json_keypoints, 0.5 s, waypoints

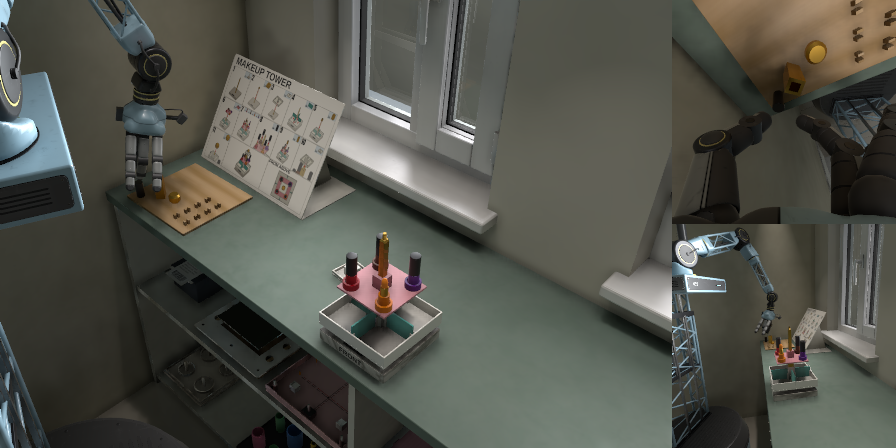R 330 511 98, -25 -2 -97, -13 -99 5, 33, tips 0 -29 176, 30 125 157, 0 27 178, -30 125 157. Base. Camera 165 -1034 1009, 33 73 -59, 91 -41 0
{"arm": {"points": [360.1, 512.4, 214.6, 333.4, 536.6, 97.1, 326.8, 484.4, 99.7], "thumb": [0.0, -29.2, 175.7], "index": [30.3, 124.9, 156.8], "middle": [0.0, 26.8, 177.7], "ring": [-30.3, 124.9, 156.8]}, "base": [0.0, 0.0, 0.000]}

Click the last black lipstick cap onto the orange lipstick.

{"arm": {"points": [353.4, 518.3, 204.5, 325.3, 543.9, 87.6, 318.7, 491.4, 89.7], "thumb": [0.0, -29.8, 175.6], "index": [30.3, 125.2, 156.9], "middle": [0.0, 26.9, 177.6], "ring": [-30.3, 124.9, 157.0]}}
